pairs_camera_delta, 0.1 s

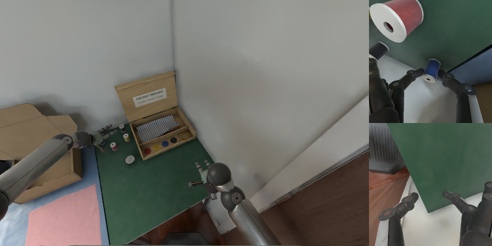R 107 283 710, -3 49 87, -25 -85 47, 50, tips 0 -35 145, 23 103 129, 0 33 146, -23 102 129. L -498 102 913, -17 12 98, -70 68 -21, 25, tips 0 23 144, 23 -102 130, 0 -20 146, -23 -98 133. Base. Head 0 49. Camera 791, 0 -65 -76

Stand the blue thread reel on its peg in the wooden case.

R: position x=+0 y=+0 z=+0 grip=-1 thumb thumb_x=+0 thumb_y=+0 thumb_z=+0 index index_x=+0 index_y=+0 index_z=+1 middle middle_x=+0 middle_y=+0 middle_z=+0 ring ring_x=+0 ring_y=+0 ring_z=+0 | L: position x=+0 y=+0 z=+1 grip=-17 thumb thumb_x=+0 thumb_y=-27 thumb_z=-12 index index_x=+0 index_y=+5 index_z=+4 middle middle_x=+0 middle_y=+39 middle_z=-22 ring ring_x=+0 ring_y=+4 ring_z=+3 | head pan=-0.2 tilt=+0.0
